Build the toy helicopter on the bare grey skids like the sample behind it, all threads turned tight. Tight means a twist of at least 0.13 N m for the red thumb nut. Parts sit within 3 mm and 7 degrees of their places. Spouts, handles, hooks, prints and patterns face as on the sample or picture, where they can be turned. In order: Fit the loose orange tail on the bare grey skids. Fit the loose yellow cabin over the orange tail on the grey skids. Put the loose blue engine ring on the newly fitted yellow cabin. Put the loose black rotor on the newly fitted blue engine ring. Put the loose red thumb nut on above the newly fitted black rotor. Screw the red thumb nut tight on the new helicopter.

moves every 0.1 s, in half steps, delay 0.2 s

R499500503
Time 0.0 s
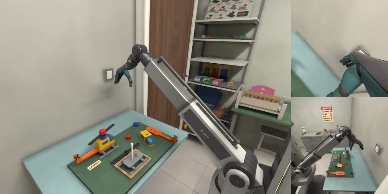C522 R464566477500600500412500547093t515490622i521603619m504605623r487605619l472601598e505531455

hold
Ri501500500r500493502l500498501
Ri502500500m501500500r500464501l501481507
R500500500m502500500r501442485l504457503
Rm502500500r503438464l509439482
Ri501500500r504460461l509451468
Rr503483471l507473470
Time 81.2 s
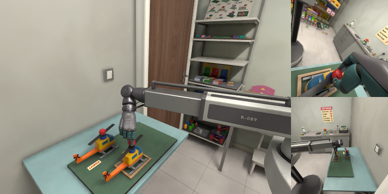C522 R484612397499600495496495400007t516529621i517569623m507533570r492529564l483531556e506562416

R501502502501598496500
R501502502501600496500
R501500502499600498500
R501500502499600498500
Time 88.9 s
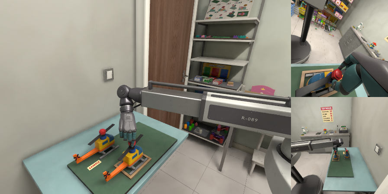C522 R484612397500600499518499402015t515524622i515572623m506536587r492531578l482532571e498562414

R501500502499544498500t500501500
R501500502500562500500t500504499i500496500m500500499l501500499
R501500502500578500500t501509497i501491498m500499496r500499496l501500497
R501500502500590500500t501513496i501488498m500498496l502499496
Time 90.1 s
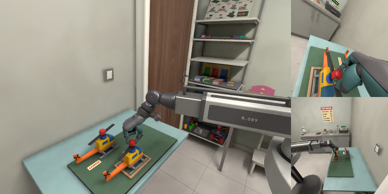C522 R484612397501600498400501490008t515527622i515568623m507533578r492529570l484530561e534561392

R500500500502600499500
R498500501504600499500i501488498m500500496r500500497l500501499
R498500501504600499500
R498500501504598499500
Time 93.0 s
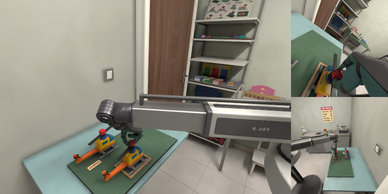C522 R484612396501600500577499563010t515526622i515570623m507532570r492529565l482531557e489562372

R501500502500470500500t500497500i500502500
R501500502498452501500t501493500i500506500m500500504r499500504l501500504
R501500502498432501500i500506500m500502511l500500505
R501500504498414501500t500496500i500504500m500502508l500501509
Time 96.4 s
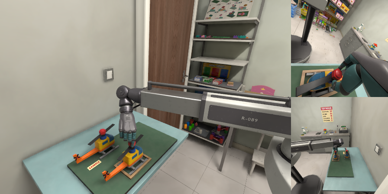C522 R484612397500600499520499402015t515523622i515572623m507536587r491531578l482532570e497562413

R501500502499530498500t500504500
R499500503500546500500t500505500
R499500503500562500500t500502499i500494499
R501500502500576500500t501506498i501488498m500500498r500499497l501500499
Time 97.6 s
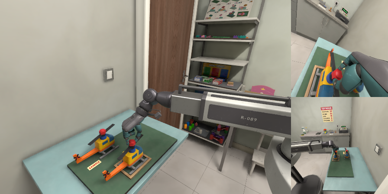C522 R484613397501600498404501472008t515527622i516568623m507533580r492529572l484531562e533562396

R498498501502598499500m500499496r500499496
R500500500504598499500t502513496i501487498m500499496r500499496l500501499
R498500501504598499500
R498500501504598499500m500500497r500500497l500501499
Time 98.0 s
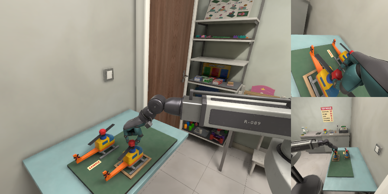C522 R484613397501600498410502543008t514527622i516568623m507532575r492528568l483530559e533562380

R499500503504600499500
R499500503503600497500
R498500501501598497500i501489498m500501498r500501497
R498500501501598497500
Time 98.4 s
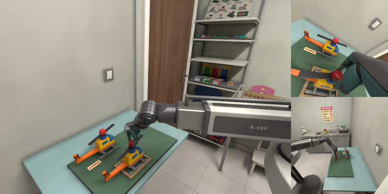C522 R484613397500600499462501592008t515526622i515567623m507532572r492528566l483531557e521562368

R499500503501600497500
R499500503501598496500
R498500501501590496500
R498500501501578496500
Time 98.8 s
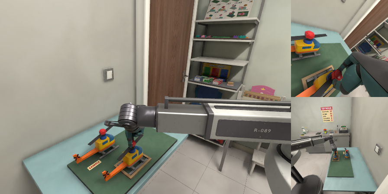C522 R484613397499600500533501594008t515526622i515567623m507532570r492529564l483531557e501562367

R498500501501560496500
R499500503499542498500
R499500503499522498500
hold
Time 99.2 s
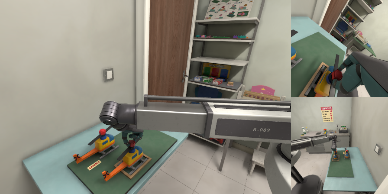C522 R484613396500600501575499566008t514526622i515567623m507532570r492529564l483531557e489562372

hold
R501500502497498499500t502510498i501491499
Rt501503499i501497499r500500499
R499500503497496499500t500499500i500501500r500500499
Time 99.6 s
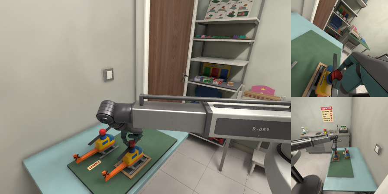C522 R484613396501600501579499561008t514526622i515567623m507532570r492529564l483531557e488562372

Rr499500500
R499500503500494500500t500499500i500501500r499500500
R501500502500486500500t500499500r500500499
R501500502500470500500t500497500i500503500r500500499
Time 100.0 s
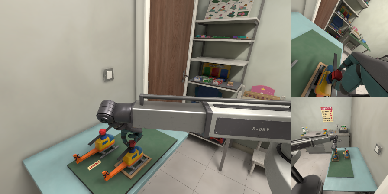C522 R484613396502600500578499563011t515525622i515569623m507532570r492529565l483531557e489562372

R501500502498452501500t500494500i500508500m500500504r500500503l500500504
R501500502498432501500i500508500m500500507r500501507l500500505
R501500502500416500500t501497500i500505500m500502511r500501505l500501510
R501498502500402500500i500501500m500502509r500501503l500500505
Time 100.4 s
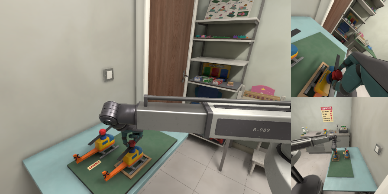C522 R484613396502600499558500582017t514521622i515574623m507532572r492529567l483531558e497562368

R501498502498394501500i500499500m500502506r500501503
R503500503499390503500m499502506r499501503l500500502
R503500503499390503500m499501503
R501498504499392503500m500501503r500501503l500501502
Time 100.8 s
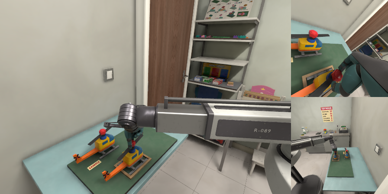C522 R484613396503600499488501599021t515519622i515576623m507534583r492530573l482531564e517562367

R501498502499392503500m500501502r500501503l500501502
R501500504497390503500l500501502
R499500504497390503500r500500502l500501504
R500500506497392503500
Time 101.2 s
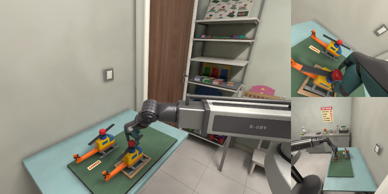C522 R484613396503600501420502561022t515519622i515576623m506536586r492531576l482532567e532562378

R499500504497390503500l500500502
R499500504497390503500l500500501
R497498503497390503500l500500501
R497498503496392501500
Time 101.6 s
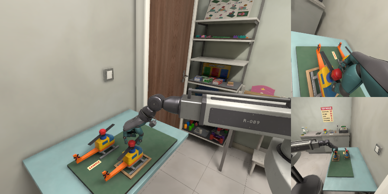C522 R484613396502600501401502485022t515519622i515576623m506536587r492531578l482532570e532562396

R499500503496390499500
R499500503497390499500
R499500503497392499500
R499500503497400499500
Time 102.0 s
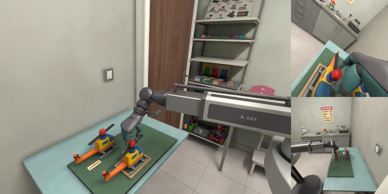C522 R484613397499600501442501418022t515519622i515576623m506536587r492531578l482532570e517562411

R499500503497414499500
R500498500497436499500
R501498502499454498500
R501498502499476498500
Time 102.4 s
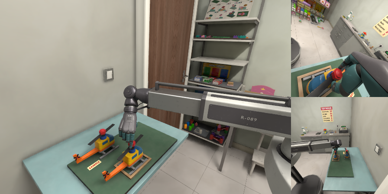C522 R484613397498600500506500400022t515519622i515576623m506536587r492531578l482532570e500562413

R499500503499492498500
R501500502
hold
hold
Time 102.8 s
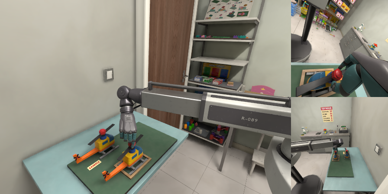C522 R484613397499600499522500402022t515519622i515576623m506536587r492531578l482532570e497562413

hold
Rt500503500i500494500
R499500503499502498500t500505500i500493500
R499500503499504498500i500492500
R501500502499506498500t499504500i500492499
R501500502500510500500t500504500i500497500
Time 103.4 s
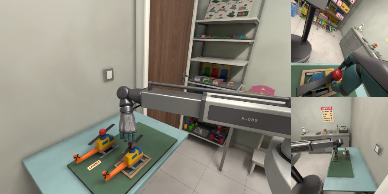C522 R484613397500600499521499402016t515522622i515571623m506536587r492531578l482532570e497562413

R501500502500516500500t500504500
R501498502498530501500t500502500i500498500
R499498503498544501500t501505499i501491499m500500498r500500498l501500499
R501500502500562500500t501510497i502487498m500498496r500499496l501499496
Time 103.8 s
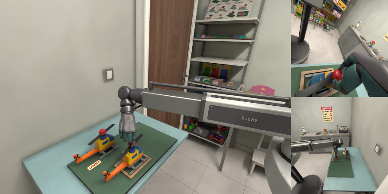C522 R484613397500600499511499401012t515525622i515569623m506536587r492531578l482532570e501562414

R501500502499578498500t501511496i502487497m500498496l502499496
R501500502500588500500m500498496r500499496l502499496
R501500504500594500500t501512497i501489498m500498496r500499496l502500496
R503498503500598500500m500498496r500499496l501499496
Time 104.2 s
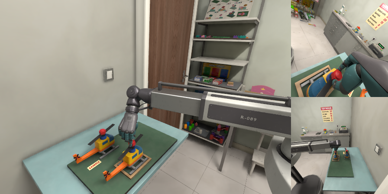C522 R484613397501600499462499407010t515525622i516566623m506534583r492530575l483531567e515563412

R503498501502600499500m500499496r500499496l501499496
R500500500503600501500t502510497m501499496r500499496l500499496
R501500502503600501500m501499496r500499496
R503498501503600501500t502511497m500499496r500499496l500500498
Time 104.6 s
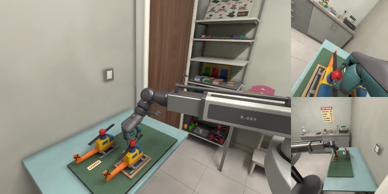C522 R484613397501600499411501455009t514526622i515567623m506533579r492529571l484530562e530562400

R502500499502600499500m500499496r500499496l500501498
R500500500502598499500
R498498501502598499500m500500497r500500497l500501499
R498500501502600499500
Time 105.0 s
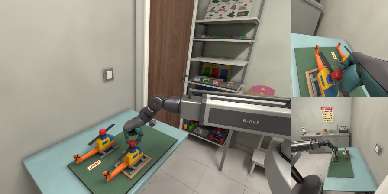C522 R484613397501600498403501526009t515525622i515566623m507531574r492528567l483530558e535562384

R498500501504598499500
R498500501504598499500m500501498r500501497
R498500501504600499500
R498500501503600497500
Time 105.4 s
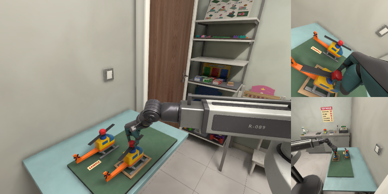C522 R484613396500600499445501583009t515525622i515566623m507532572r492528566l483531557e525562370

R499500503501600497500
R499500503501600497500
R499500503501598497500
R496500501501590496500
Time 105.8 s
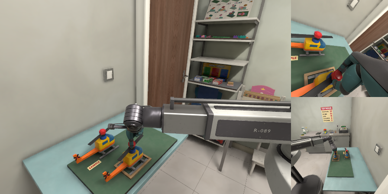C522 R484613396499600500514500599009t515525622i515566623m507533570r492529564l483531557e506563366

R498500501501578496500
R499500503499560498500
R499500503499542498500
R499500503499522498500
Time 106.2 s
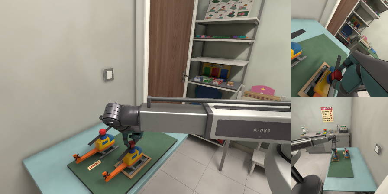C522 R484613396501600501569499572009t515525622i515566623m507533570r492529564l483531557e491563371

hold
hold
hold
hold
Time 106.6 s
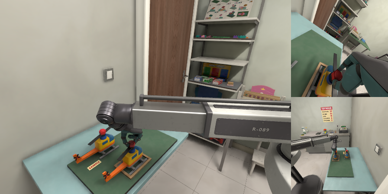C522 R484613396501600501579499562009t515525622i515566623m507533570r492529564l483531557e488563372

Rt502506498i501495499r500500499
R499500503497498499500t500499500i500499500r500499500
R499500503497496499500i500501500r499500500
R499500503500496500500t500499500r500500499
R501500502500494500500t500499500r500501500
R501498502498486501500t500498500i500501500
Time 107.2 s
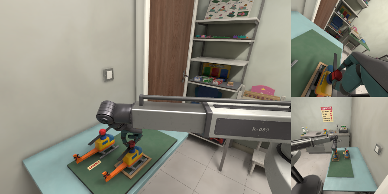C522 R484613396502600500578499563012t515524622i515568623m507533570r492528565l483531557e488563372

R501498502498468501500t500495500i500505500m500500501
R499500503500450500500t500494500i500510500m500502505r499501504l499501504
R501500502500428500500t501496500i500508500m500502510r499501506l499500506
R501500504498408501500t501499500i500504500m500500510l500501510
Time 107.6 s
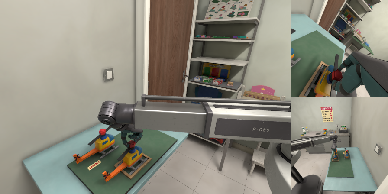C522 R484613396502600499566499575016t514521622i515571623m507533571r492529565l483531557e493563369

R503500503499394503500i500500499m499502509l500500506
R503500501499386503500t500501500i500499500m499502504r500501503l500501504
R501498502499384503500m499502504r500501503l500501502
R501498502499382503500m500501503r500501503l500501502
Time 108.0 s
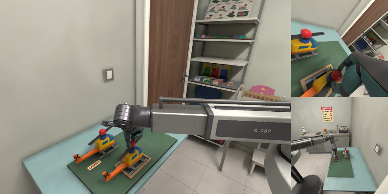C522 R484614396502600499503501600022t515519622i515576623m507535582r492530572l482531565e513562366

R501500504499382503500r500501503l500501502
R501500504499382503500m500501502
R502498506498386505500r500500503l501500504
R502498506498388505500m500500501
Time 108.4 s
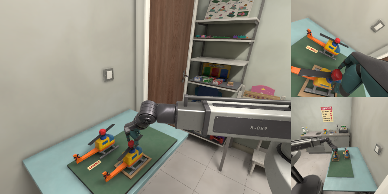C522 R484614396503600500425502566022t515519622i515576623m506536586r492532576l481533567e531562377

R500500506497386503500l500500501
R498500505496386501500l500500501
R497498503496394501500
R497498503497404503500
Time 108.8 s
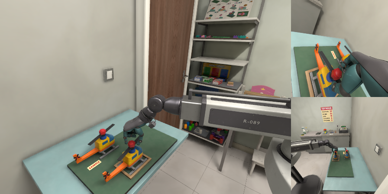C522 R484614397502600501401502489022t515519622i515576623m506536587r492532579l482532570e532562396

R499500503496426501500
R499500503496448499500
R501498502497472499500
hold
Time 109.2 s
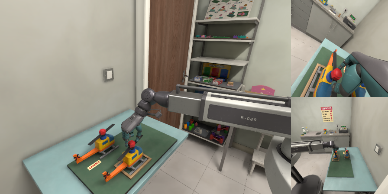C522 R484613397500600501426500433022t515519622i515576623m506536587r492532579l482532571e523563407

R501500502
hold
Rt500501500i500494500
Rt500504500i500491499
R498500501498502501500i500490499
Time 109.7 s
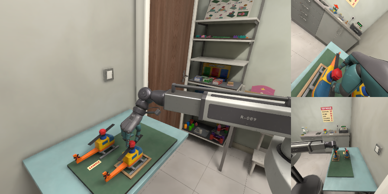C522 R484613397500600500432500427022t515519622i515576623m506536587r492532579l482532571e522563408

R499500503497504499500t500504500i500497500
R501500502499506498500t500504500i500502500
R501498502500508500500t500504500
R501498502500514500500t500504500
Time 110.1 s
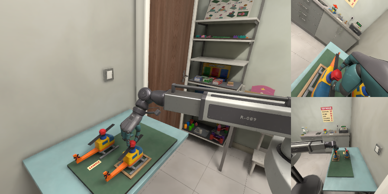C522 R484613397501600499430500428015t515523622i515569623m506536587r492532579l482532571e522563408

R499500503500530500500t500505500
R500500500500546500500t500503499i500493499r500500499
R500500500500562500500t501507498i501488498m500499497r500499496l501500497
R500500500500578500500t502511496i502484497m500498496l502499496
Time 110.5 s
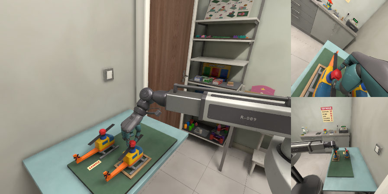C522 R484613397501600499419500441012t515526622i515571623m506536587r492532579l482532571e527562404

R501500502500592500500i502487498m500498496r500499496
R503500501502600499500t502513496m500498496r500499496l502499496
R500500500502602499500m500498496r500499496l501499496
R499500498502602499500t501512497m500499496r500499496l501499496
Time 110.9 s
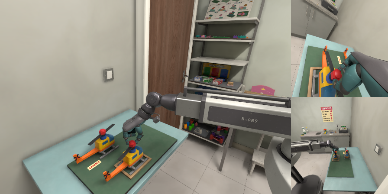C522 R484614397501600498400501497010t515526622i515567623m506534583r492531575l483531567e535562390

R499500498502602499500t501511497m500499496r500499496l501499496
R498500501502604499500t502512497m500499496r500499496l501500496
R496500501504604499500m500499496r500499496
R496500501504604499500t502512497m500499496r500499496l500500498
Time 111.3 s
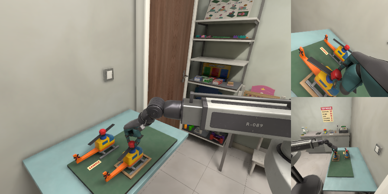C522 R484614396501600498425502566009t514526622i515567623m506533578r492529571l484530561e530562374

R496502501502604499500m500499496r500499496l500500498
R499502503501604497500
R496502501501604497500t503512497m500500497r500500497l500501499
R496502501501604497500
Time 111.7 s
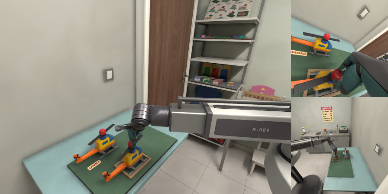C522 R484614396499600499491501600008t514526622i515567623m507532574r492528567l483530558e513563366

R496502501501594497500
R497502503501582496500m500501498r500501498
R497502503501564496500
R497504503499546498500
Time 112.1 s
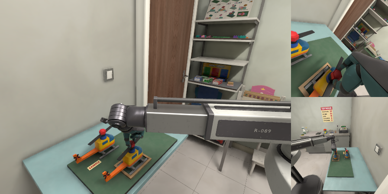C522 R484614396500600501558500581009t514526622i515567623m507532571r492528565l483531557e494563369

R499504503499526498500
hold
hold
hold
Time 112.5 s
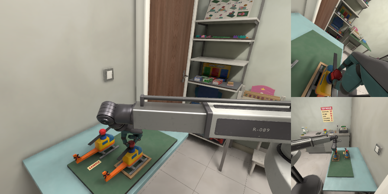C522 R484614396501600501579498562009t514526622i515567623m507533570r492529564l483531557e488563372

hold
R499500503500500500500
hold
Rt504512497r499500498
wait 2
